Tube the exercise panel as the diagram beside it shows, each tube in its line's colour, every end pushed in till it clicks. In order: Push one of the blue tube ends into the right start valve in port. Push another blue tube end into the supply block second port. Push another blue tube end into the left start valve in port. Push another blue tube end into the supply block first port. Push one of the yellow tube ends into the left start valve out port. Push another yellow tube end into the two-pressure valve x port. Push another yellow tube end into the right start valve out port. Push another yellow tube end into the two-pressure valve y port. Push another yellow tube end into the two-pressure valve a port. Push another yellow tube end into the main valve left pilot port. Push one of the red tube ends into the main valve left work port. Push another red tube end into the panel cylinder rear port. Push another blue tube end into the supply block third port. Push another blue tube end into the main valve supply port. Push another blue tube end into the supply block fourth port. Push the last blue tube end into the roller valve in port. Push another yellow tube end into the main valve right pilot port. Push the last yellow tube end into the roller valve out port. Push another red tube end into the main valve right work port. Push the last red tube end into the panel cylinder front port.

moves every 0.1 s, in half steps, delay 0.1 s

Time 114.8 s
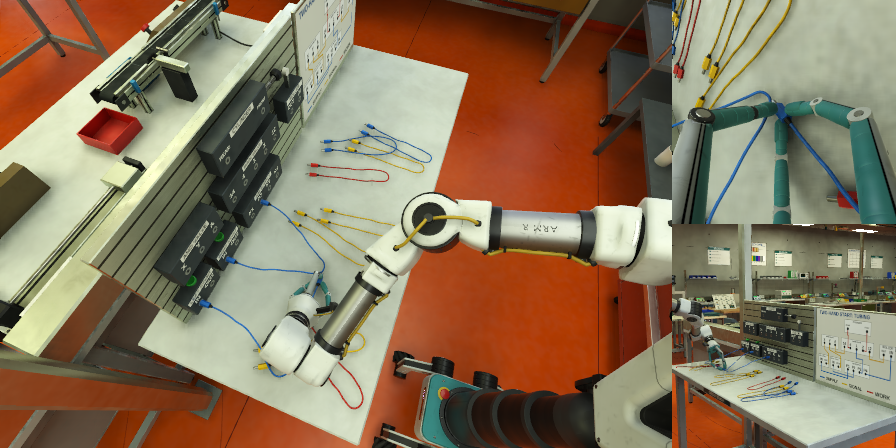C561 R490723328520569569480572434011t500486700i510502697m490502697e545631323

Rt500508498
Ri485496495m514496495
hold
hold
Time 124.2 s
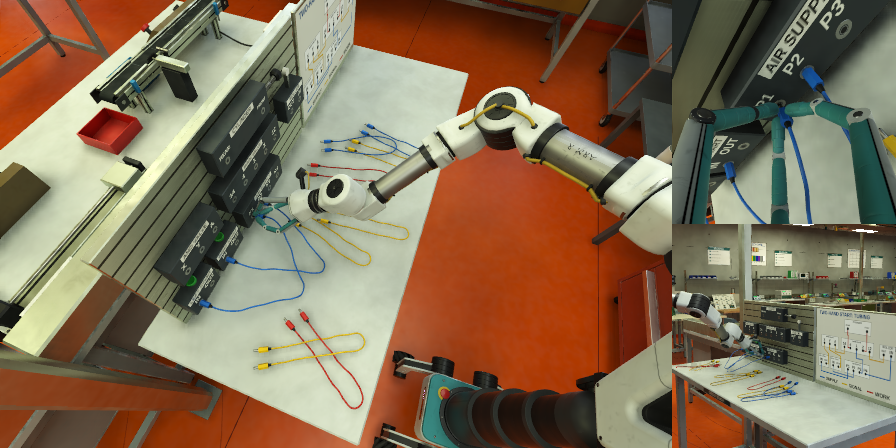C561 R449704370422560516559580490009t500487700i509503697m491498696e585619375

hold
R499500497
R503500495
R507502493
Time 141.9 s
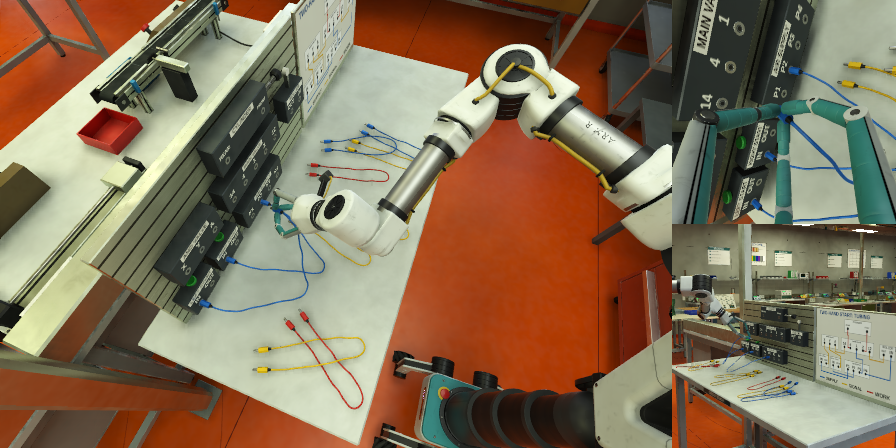C561 R467678358445570546554572456008t500489700i509498696m491505697e577596372

R473640542500452500500e530570517
R463616540500460500500
R454584535499472502500
R453544525499484502500
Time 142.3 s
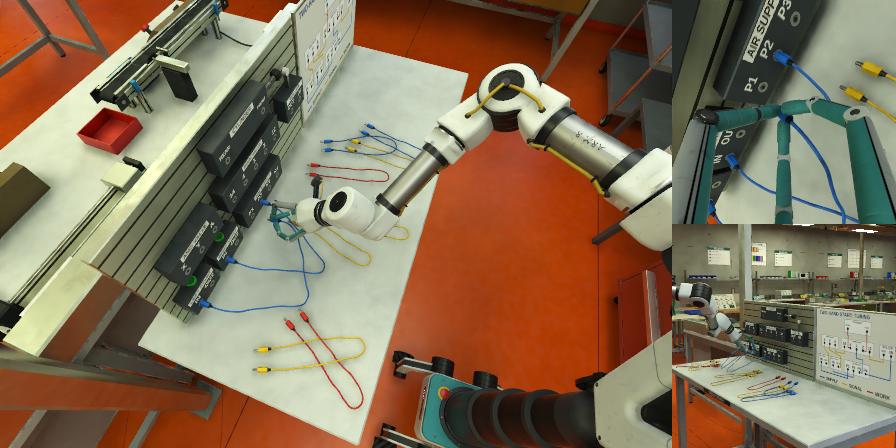C561 R461700365435570530564571472008t500489700i509498696m491505697e582607375

R460518515
R475504506
hold
R498498499
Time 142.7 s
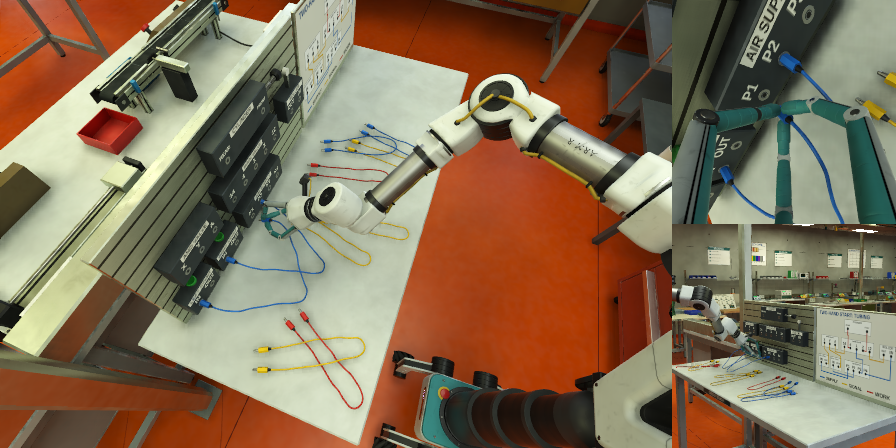C561 R454705368434570527565572474008t500489700i509498696m491505697e579610373

hold
hold
R500500496504502512500
R499504494508506521500
R499508494513510532500
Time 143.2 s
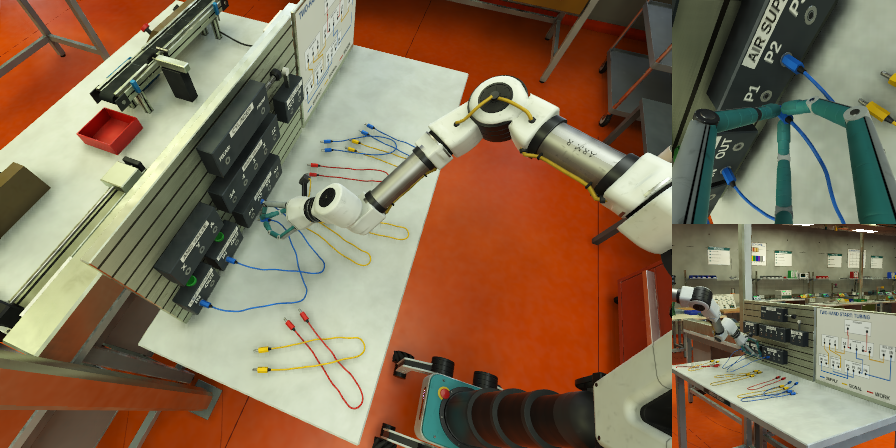C561 R454705368432567528563574475008t500489700i509498696m491505697e579611373

R498506496514512537500
R498506496512512536500
R496506495511510531500
R493502496508508521500
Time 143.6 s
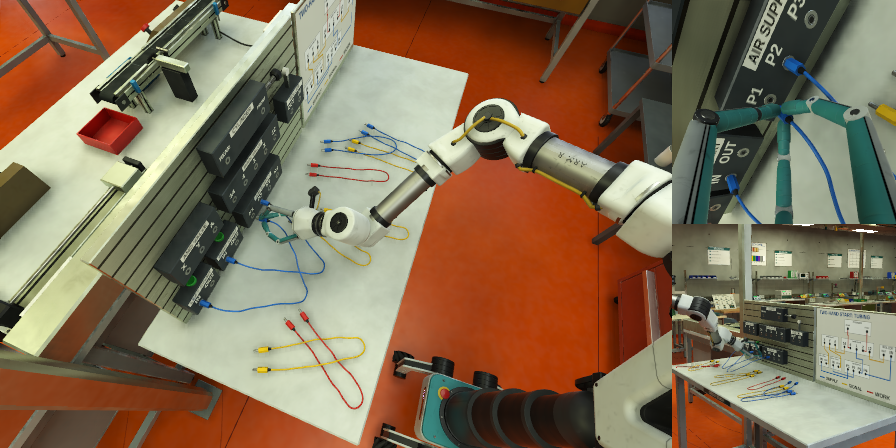C561 R452705368423551537545586477008t500489700i509498696m491505697e582623372

R490500496
R490496501
R491496504
R493496503
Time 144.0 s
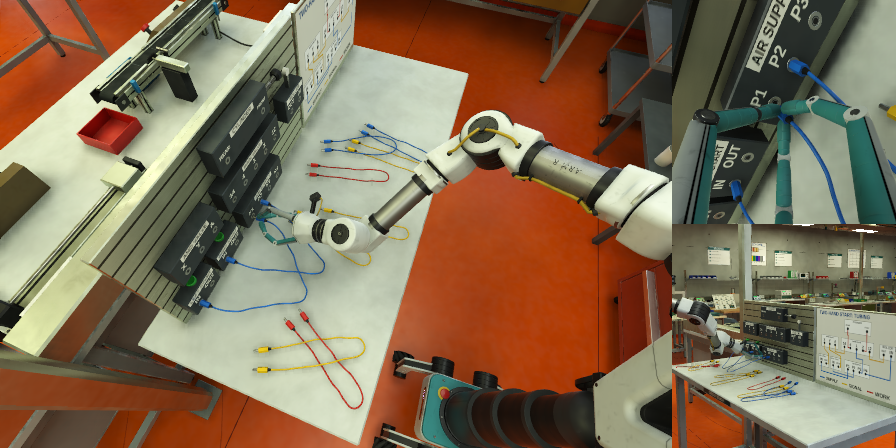C561 R451705368420545541539590478008t500489700i509498696m491505697e581629370

hold
hold
hold
R502498497
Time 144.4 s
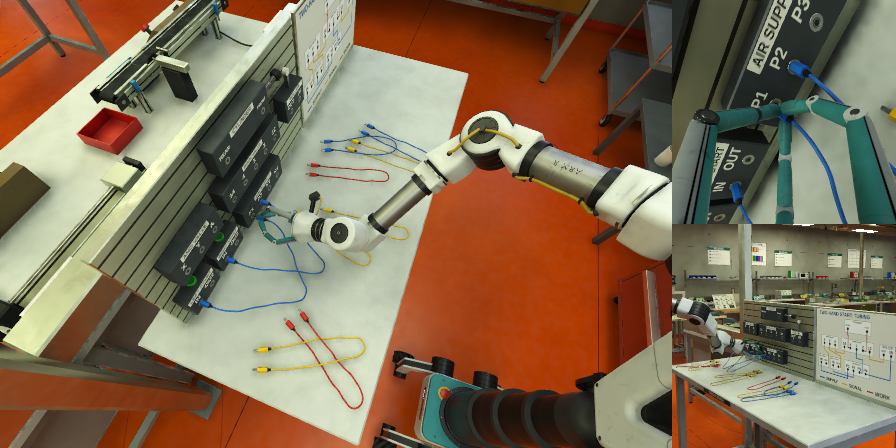C561 R450705369420544541539590478007t500490700i510497696m492506697e581629370

R506498494
R504496493501510498500
R503494492499520497500t500496500e471496482
R498494492499520497500t500493500e472498480
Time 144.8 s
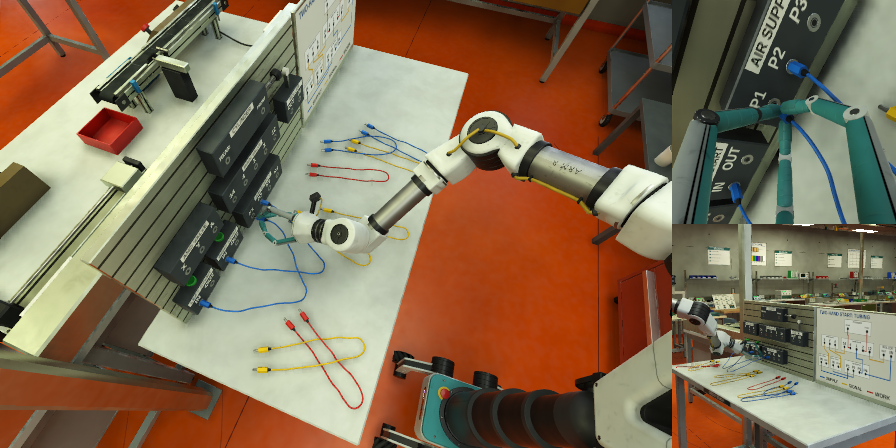C561 R451705369421545543538589477007t500490700i509497696m492506697e581629370

Rt500491499
R496498500i482503494m519491491
R494496501t500501500i485507497
Rt500505501i494511501m514487493
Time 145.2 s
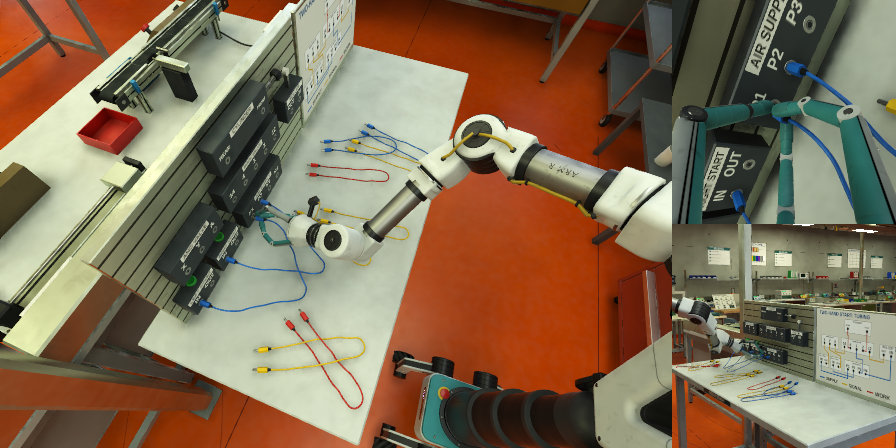C561 R450705369425546548538589474014t500480699i503490692m494508696e577628367

hold
hold
hold
R513492494499496494500
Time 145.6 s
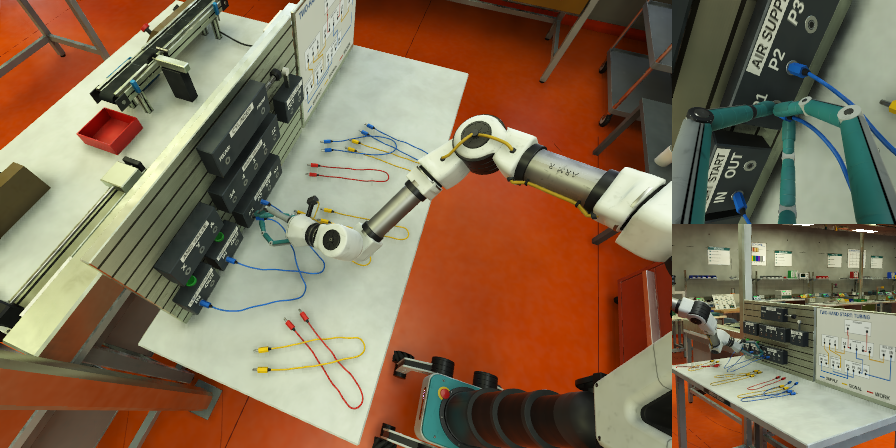C561 R450705369425546548538589474012t500483700i504491693m496509696e577628367

R529482488496492491500
R546456480494490487500
R555426469492490483500
R554390461492494483500
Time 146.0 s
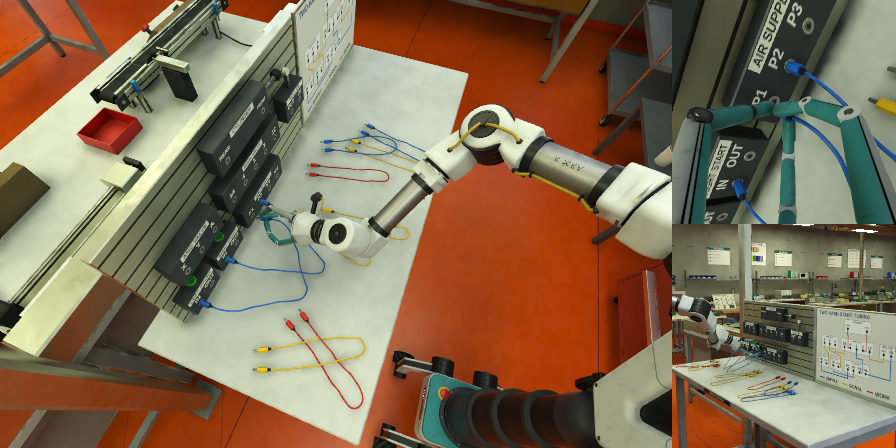C561 R455702367426551544543586474012t500483700i504491693m496509696e580625370

R552364452492496483500e530404538
R549350448492500483500e524398529
R549346446492500483500e519400522
R552354433492502483500e511410512
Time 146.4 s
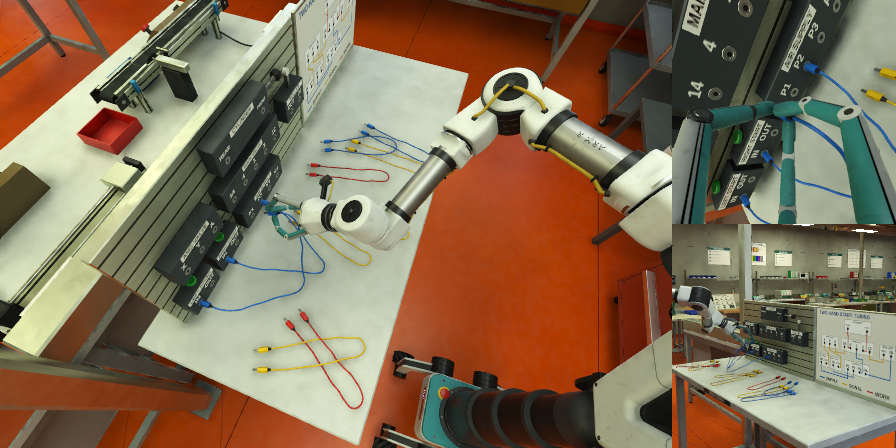C561 R463680359430560540552580470012t500483700i504491693m496509696e585610377

R555370417491506485500
R561404389494512487500
R564448370495520490500
R564510373497534493500e411500443
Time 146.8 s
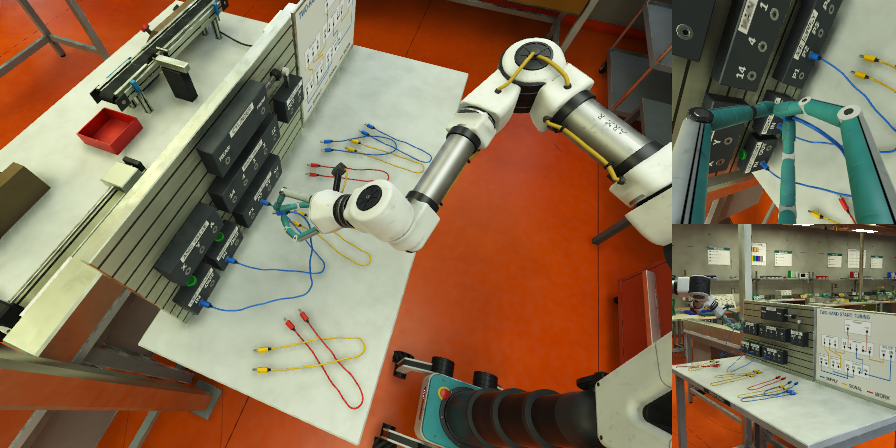C561 R473661345436567539557574465012t500483700i504491693m496509696e586597378

R561562392499548497500e392532424
R555606424501560498500
R550630451503564499500
R545642470504566500500
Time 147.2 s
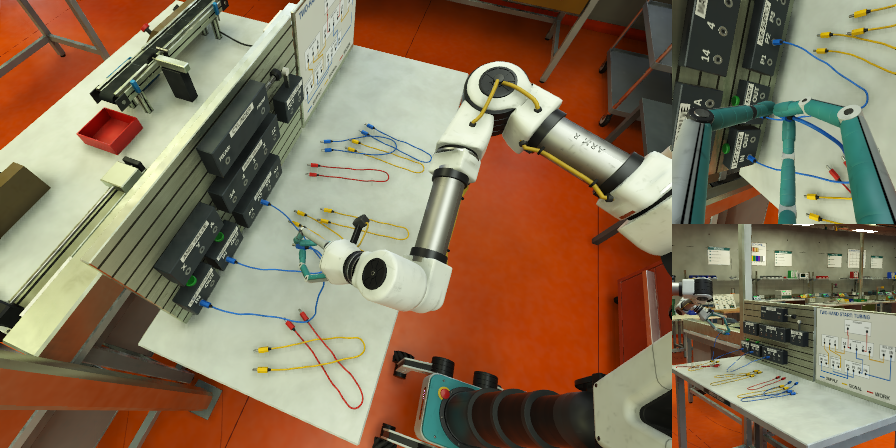C561 R484672329450568554546573449012t500483700i504491693m496509696e569600366

R543650477505564503500
R536654480507560504500
R531654482510552504500e465612409
R523636486510540504500
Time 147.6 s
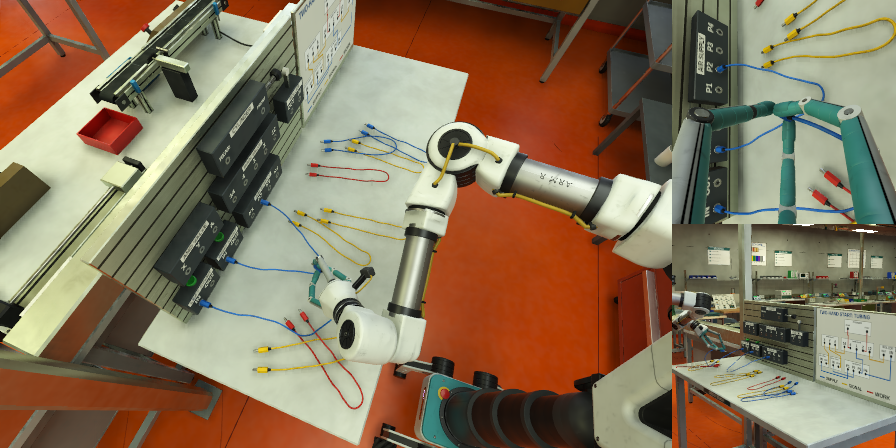C561 R492697326473566570524575439012t500483700i504491693m496509696e557619352

R518612490510528504500
R513580494506518502500
R508556495503512502500
R504530498502506501500
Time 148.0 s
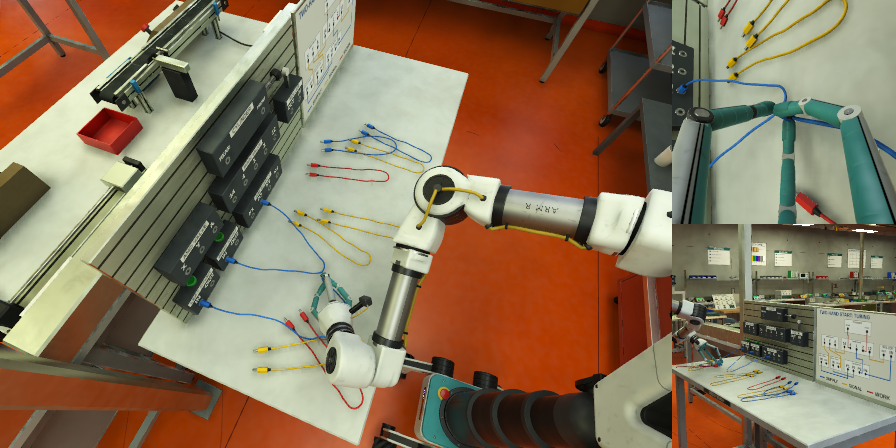C561 R495716325485562577512579439012t500483700i504491693m496509696e554634339

R502514497
hold
hold
hold
hold
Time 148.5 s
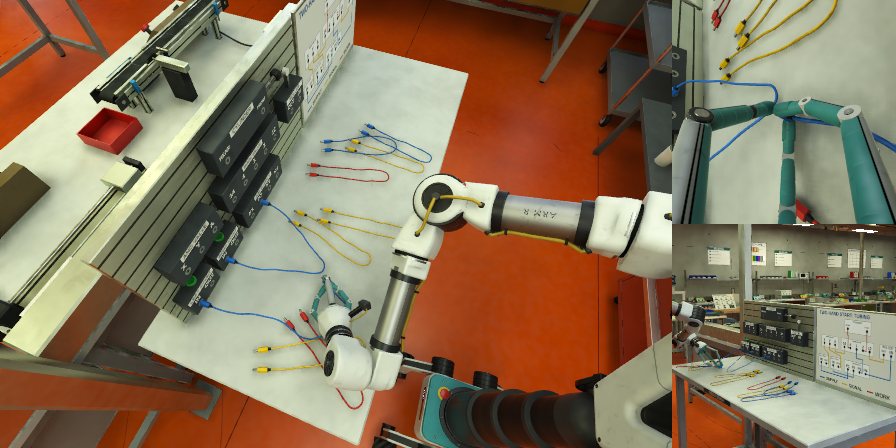C561 R495719325486561578511579440012t500483700i504491693m496509696e554636337

hold
R501502498t500503499i497504500m509489495
R501508498t500501500i498502500m503496499
Rt500499500i500501500m499500500
Rt500498500i501501500m499501500
Rt500498500i502502500m498501500
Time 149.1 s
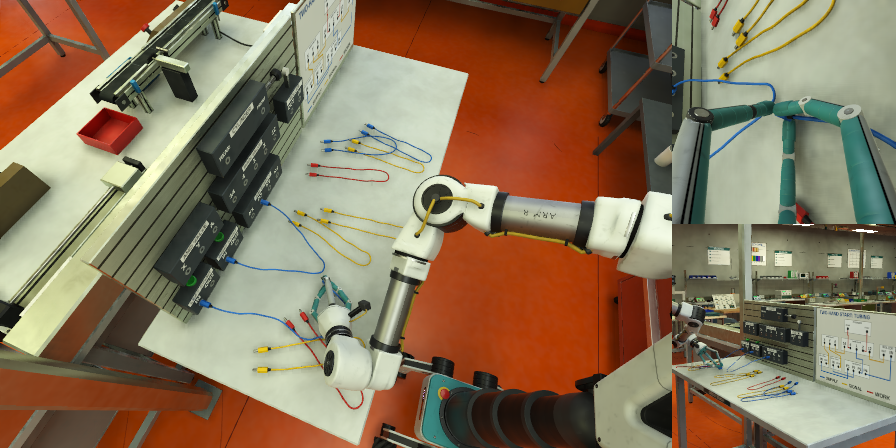C561 R495720325486561578511579440013t500482701i505491693m495510697e554637337

R502496497t500497500i503502500m498501500
R505482489496494500500t500495500i508507502m494502501
R507468478489488498500t500494499i512514504m488503501
R509458463486480496500t500496499i511515505m489502502
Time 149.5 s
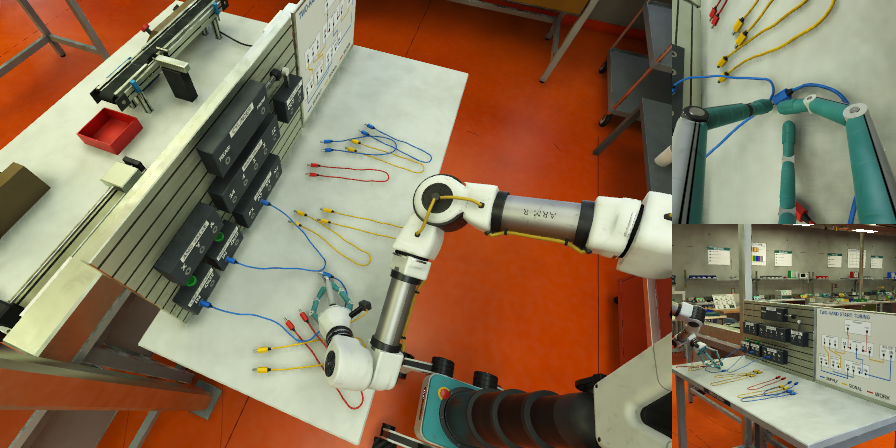C561 R496719325485562577512578439020t500478700i511496694m491511697e554637337

R511458453486476496500i507512504m492500502
R509468452490478496500t500501500i504506502m496500502
R506476461494484498500t500501500i502503501
R503488476497490498500i501502500m499500500
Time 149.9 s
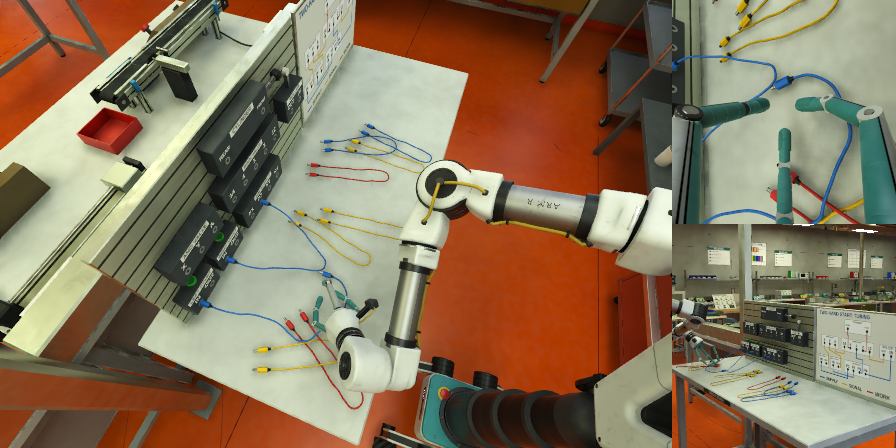C561 R496713317477568569522573435035t500475700i520510699m480513700e555632342

hold
hold
Rm499500500
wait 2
R507490504500490500500
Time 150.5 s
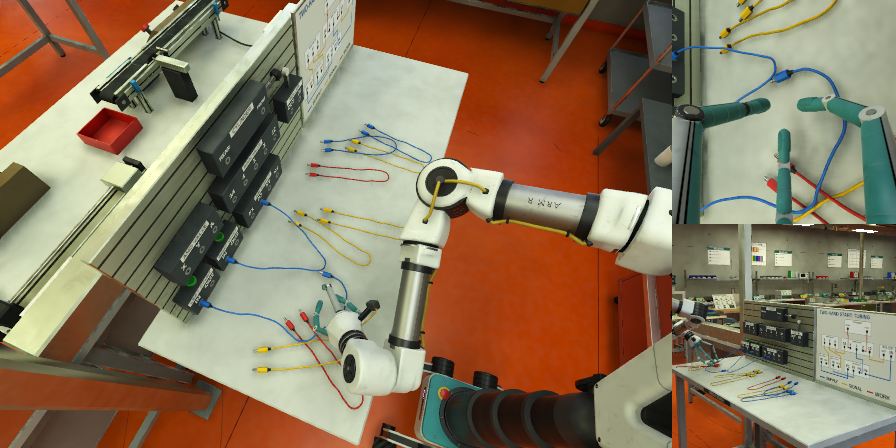C561 R496713315475569568524572435036t500476700i521512699m479512699e555632342

R514484511500478500500e514474537
R523478524500464500500
R527474532499452502500
R531480536500444500500
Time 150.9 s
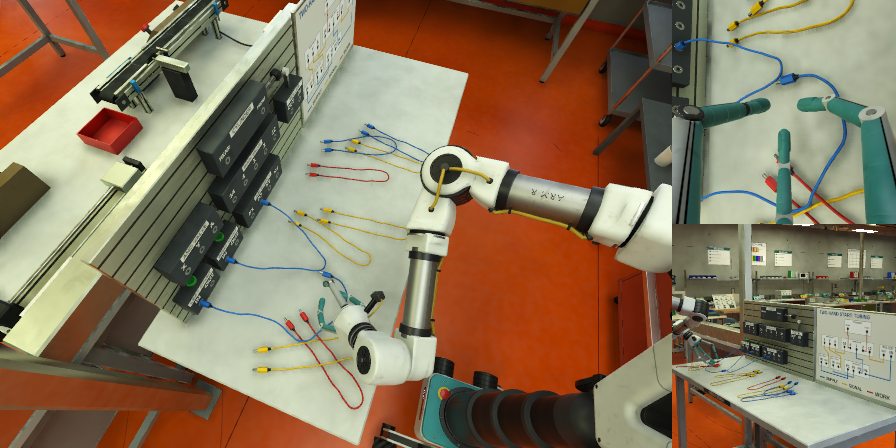C561 R498710317466569564533572439036t500476700i521512699m479512699e557628347

R535486539500440500500
R535498539500438500500e598474603
R534506540500438500500e622494603
R530514535500444500500e630510594
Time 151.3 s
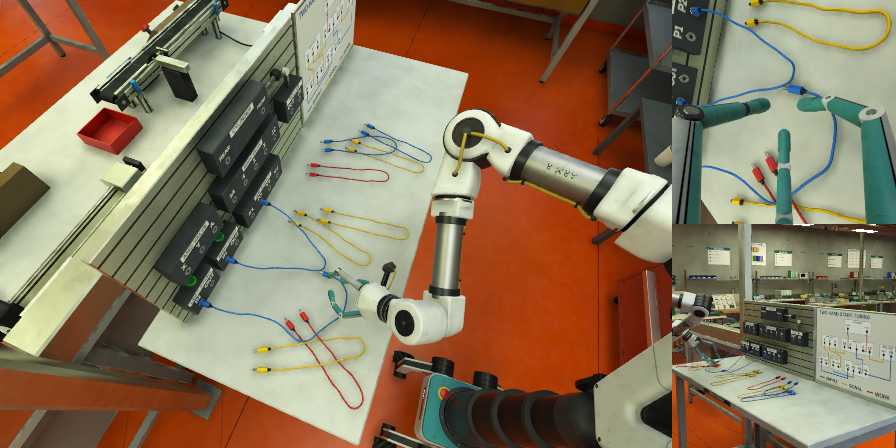C561 R502709323446569548552572454036t500476700i521512699m479512699e569621363

R526516531500450500500e621512574
R519518522499462502500e599512553
R512512515499472502500e575508536
R507508507e547504523
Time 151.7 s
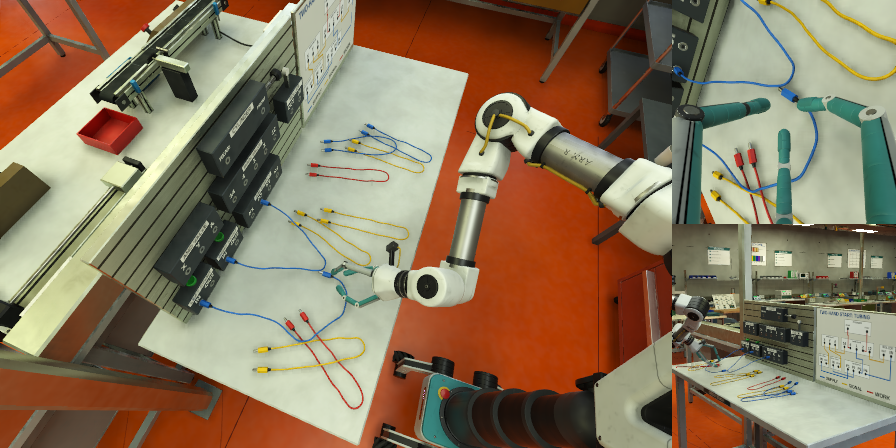C561 R505712328435570531563572470036t500476700i521512699m479512699e588623376

hold
R501500498500498500500
hold
hold
hold
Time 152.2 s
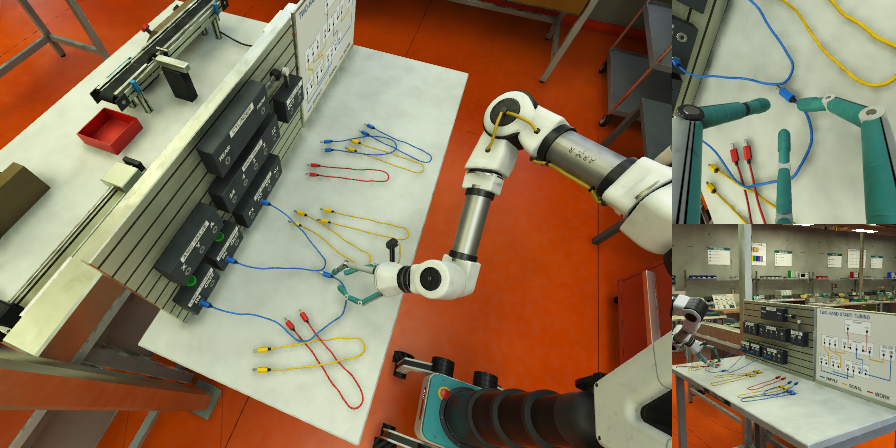C561 R506713328434570528564572473036t500476700i521512699m479512699e594623378

hold
R490504505502498501500t500505500i497498500m504497500e516508505
R479514515502494501500e524520503
R465526525502492501500t500505500i497498501m504498500
R460532529500490500500t500502500i499500500
R463534524500492500500t500507498i493496498m508496498
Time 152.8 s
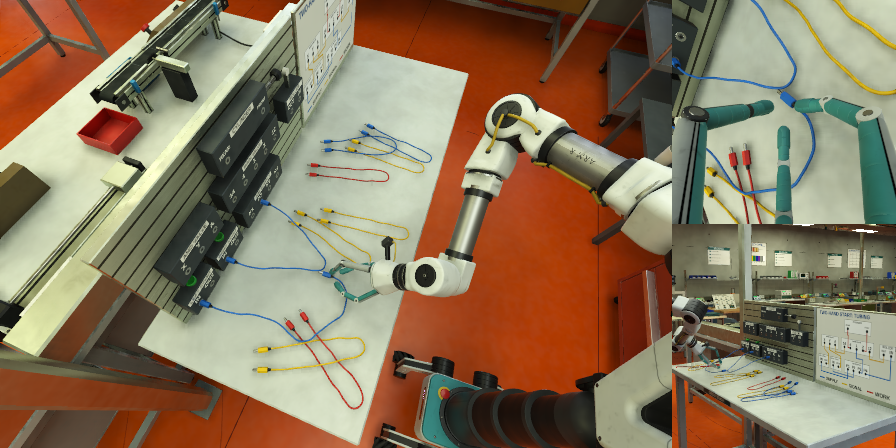C561 R503715330433569527564572475027t500481700i518510699m483510699e596626379

R473532516t500501500i498499500m501499500
R485526505
R493520500t500497501
hold
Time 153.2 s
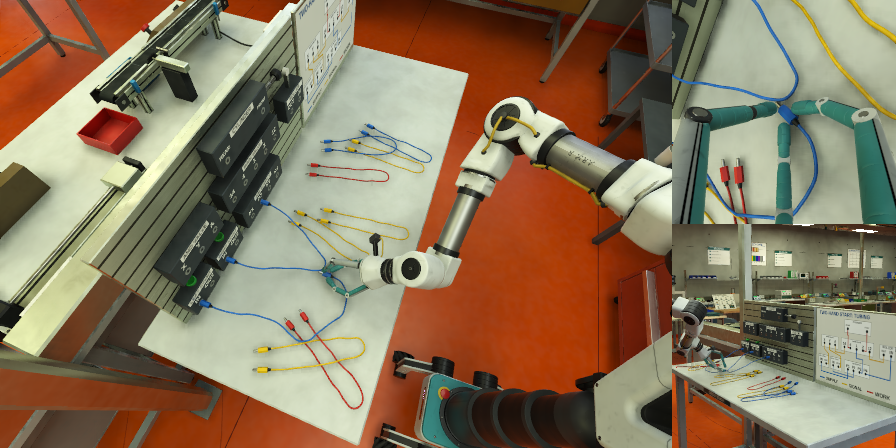C561 R497721334432569524565572477021t500483699i515508699m486508699e595627378

Rt500499500
Rm499502501
Ri501503501
Rm499503501
Ri501504501
Rt500505500i480490492m520490492
hold
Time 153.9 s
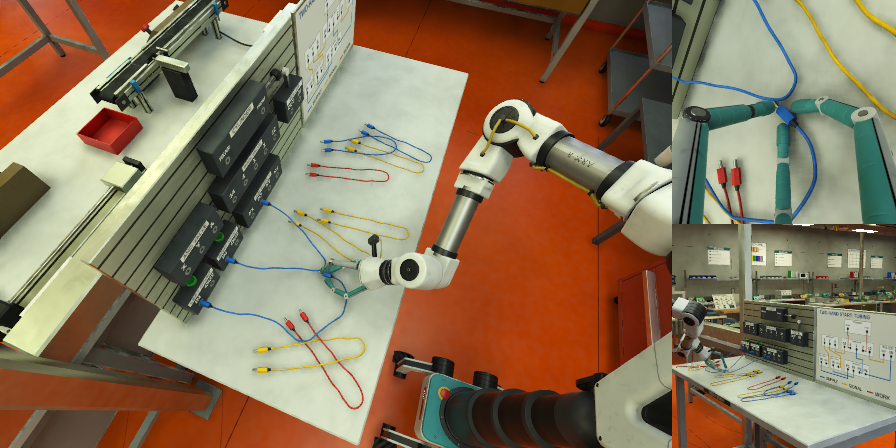C561 R497722334432569524565572477022t500482699i515507699m485507699e595628378

hold
Rt500503500i485498495m514498495
R501496498t500505499i485499495
Rt500506499
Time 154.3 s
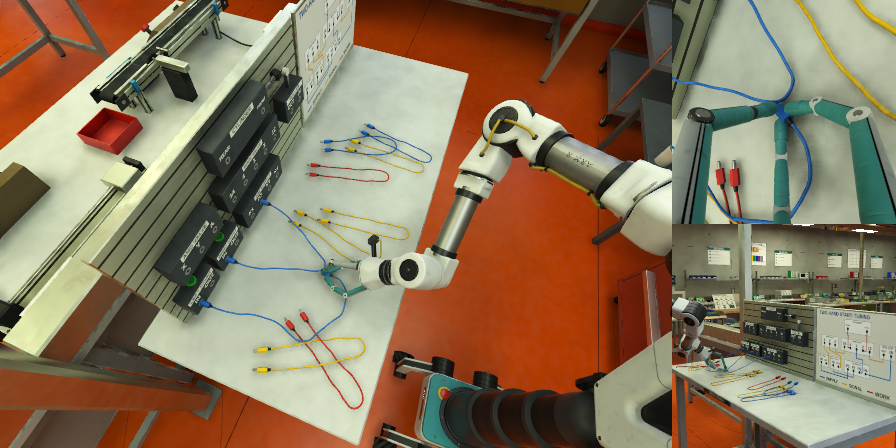C561 R497723334432569524565572477011t500485700i510501697m490502697e595628378

Rt500506498
Rt500506498i486497495
Rm515496495
hold
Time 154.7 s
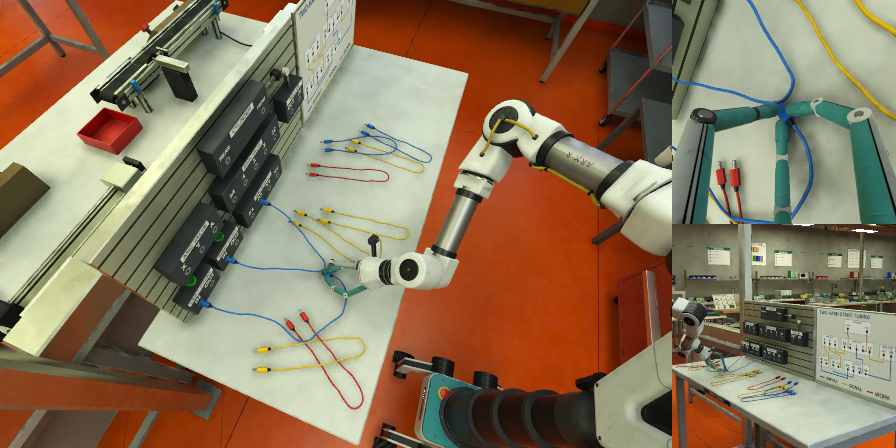C561 R497723334432569524565572477009t500488699i510503697m490503697e595628378

hold
Rt500498500i480491491m520491491
Rt500496500
Ri480492491
Ri480496492m519496492
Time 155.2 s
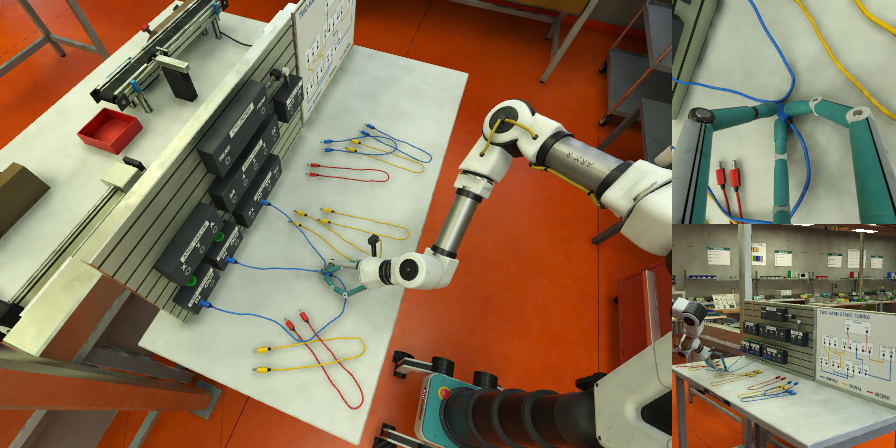C561 R497723334432569524565572477011t500485700i510500696m491500696e595628378

Rt500504500i480498493m519498493
Rt500507500
Rt500510500m519497493
hold
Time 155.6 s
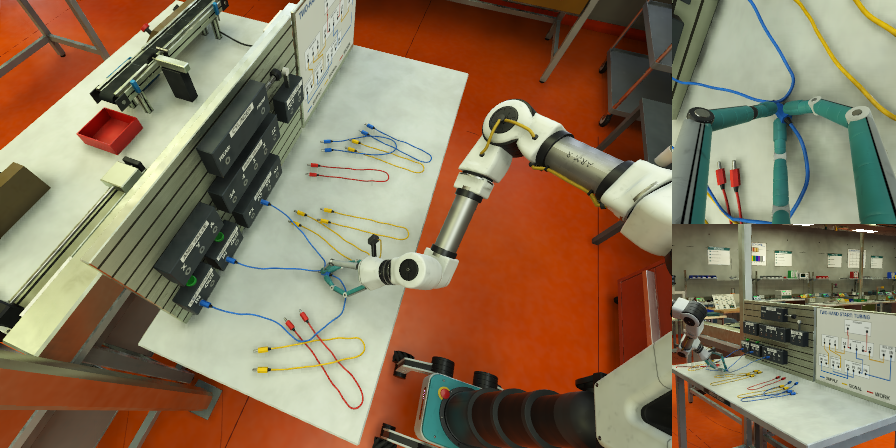C561 R497723334432569524565572477010t500485700i510500697m491500696e595628378

hold
Rt500499497
Rt500497497
Rt500495497
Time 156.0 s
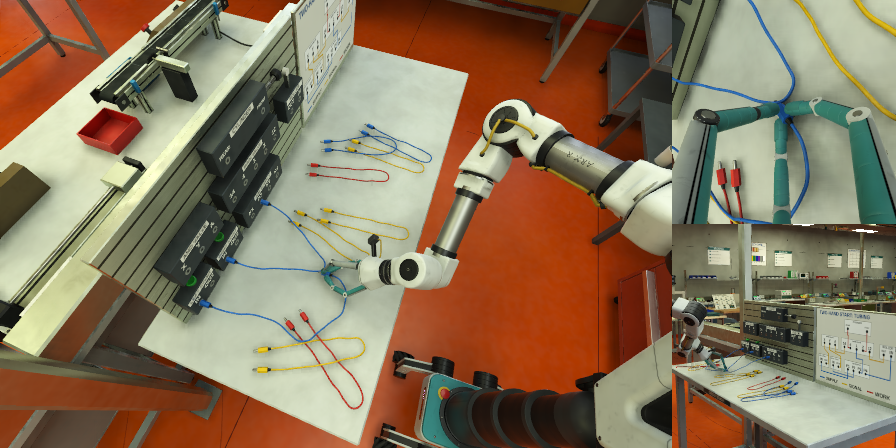C561 R497722334432569524565572477009t500487701i510502697m491501697e595628378

Rt500499497
Rt500502499
Rt500504502
R503498495
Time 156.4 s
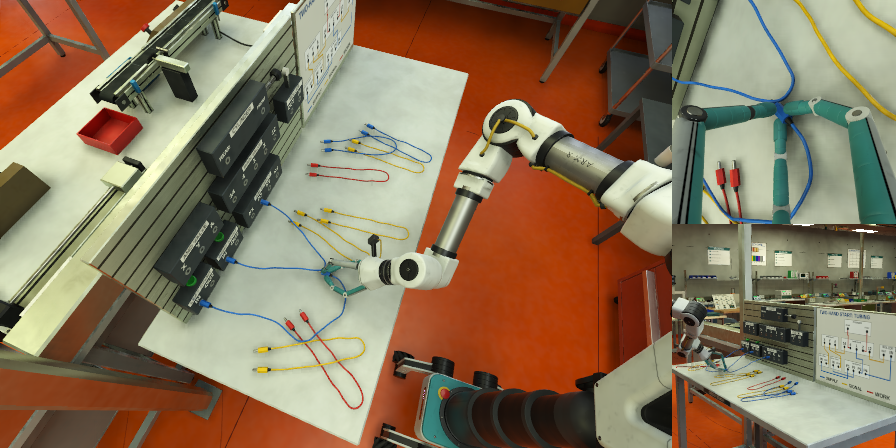C561 R497723334432569524565572477011t500484697i510501697m490500697e595628378

R510496492500504500500
R516496489500506500500t500502501
R523496486
R525488487t500503500
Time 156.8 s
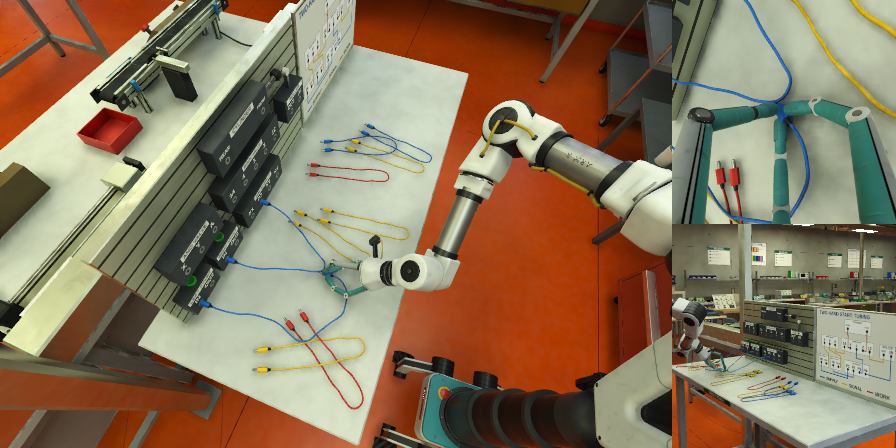C561 R498723334432569525565572476010t500486700i510501697m490500697e595628377

R525474487t500504499
R511450490
R492422490t500504498
R466394490e486446508
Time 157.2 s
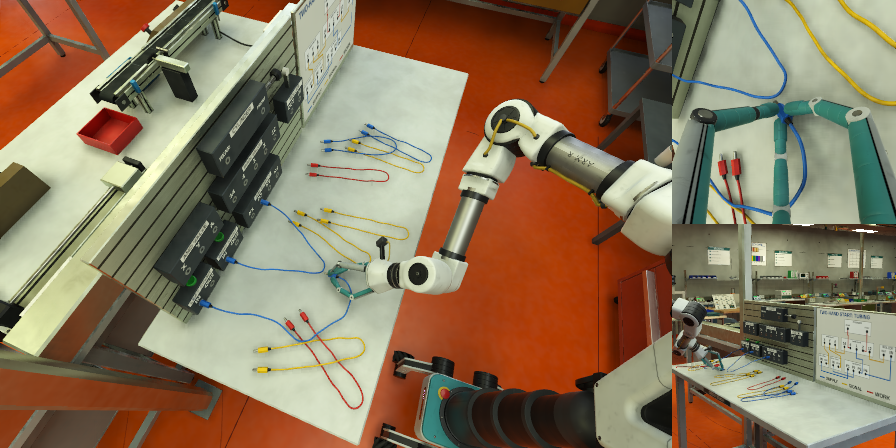C561 R502719332433569526565572475009t500487700i510501697m490501697e597628378

R444372491
R431356489
R430348491
R437344491
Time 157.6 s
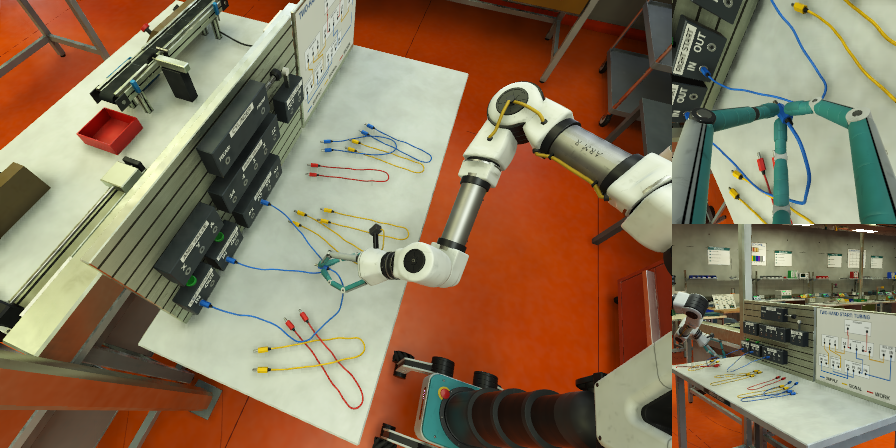C561 R494700331433569526564572475009t500487699i510501697m490501697e593618380

R443340492e476416497
R446344506503502499500
R443354526
R440390561
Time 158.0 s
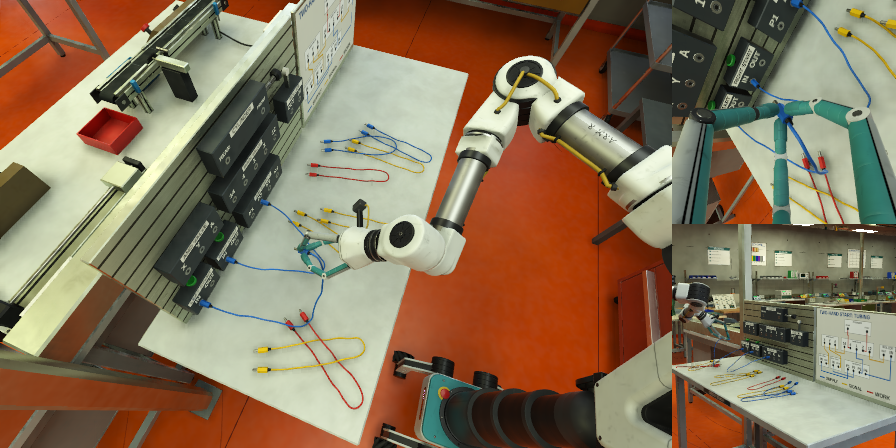C561 R483673331433569526565572475009t500487699i510501697m490501697e589604379

R437440600
R441504619
R446562615499500502500e523526512
R455608590e510546504
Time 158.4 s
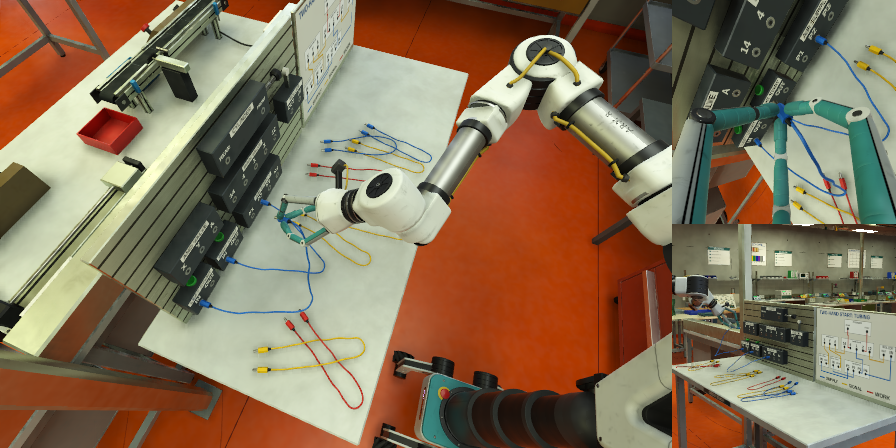C561 R472661345433569527565572475009t500487699i510501697m490501697e592597381

R466638564
R473650547
R471656541
R463638540
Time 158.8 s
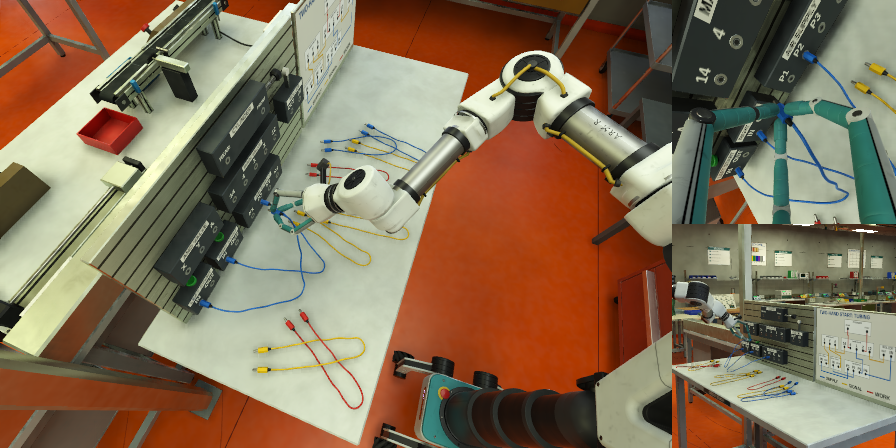C561 R466682359433570527565572475009t500487699i510501697m490501697e591606380

R453610537
R450572530
R454536523
R467510515
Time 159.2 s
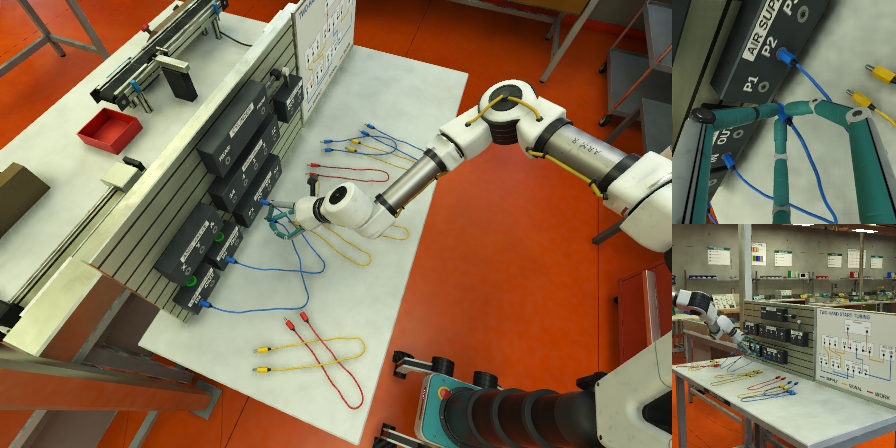C561 R458703366433569527565572475009t500487699i510501697m490501697e586617376

R482500505
hold
hold
hold
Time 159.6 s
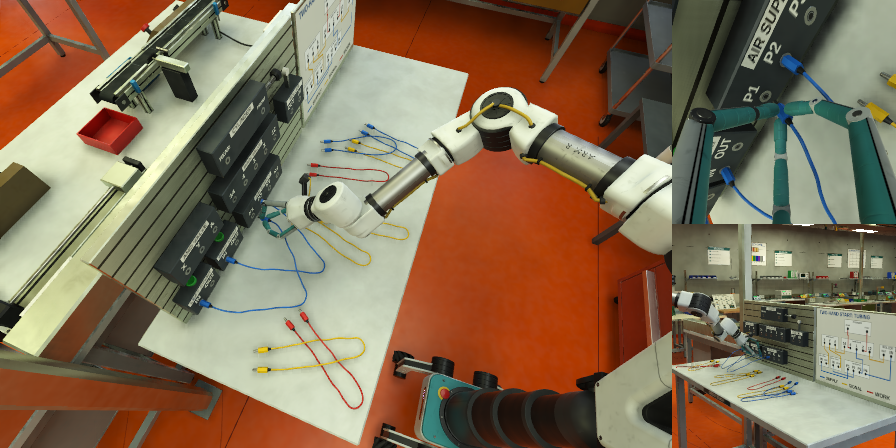C561 R454705368433569527564572475009t500487699i510501697m490501697e583618374

R501500498509496520500
R500504500514494537500
R498508503514492535500
R492502505
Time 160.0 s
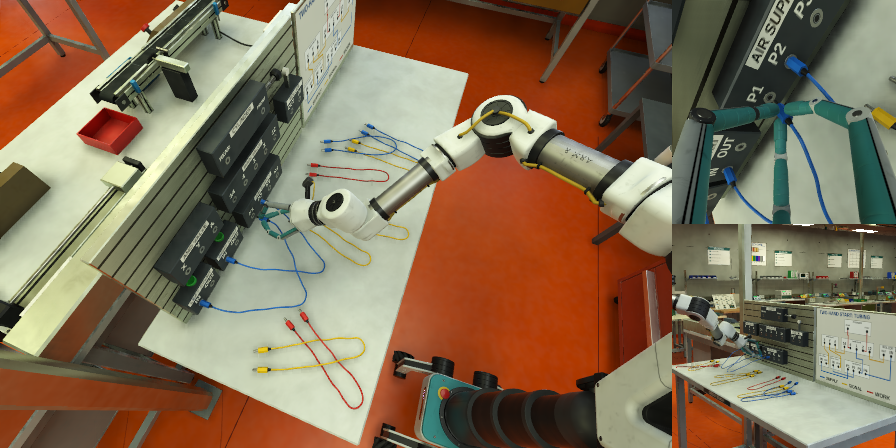C561 R453705368425559529556580480009t500487699i510501697m490501697e585623374

R489496502
hold
R499496497501500503500
hold
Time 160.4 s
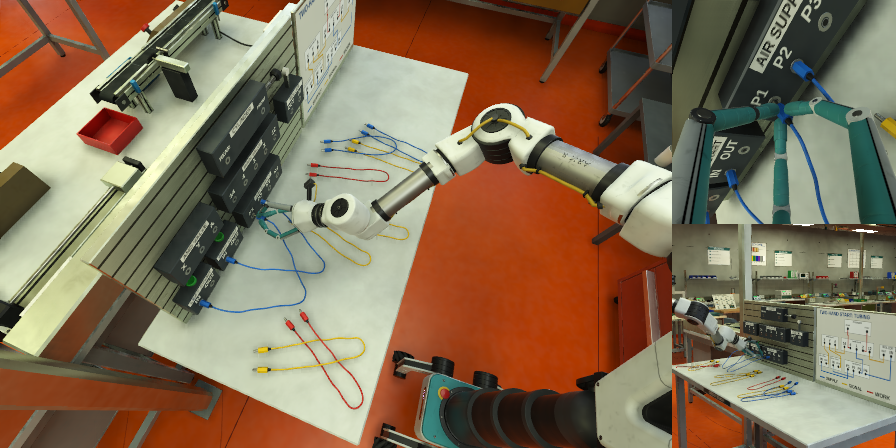C561 R451705369421555528552584483009t500487699i510501697m490501697e587628374

hold
hold
R496498500
R493496500
R489496502
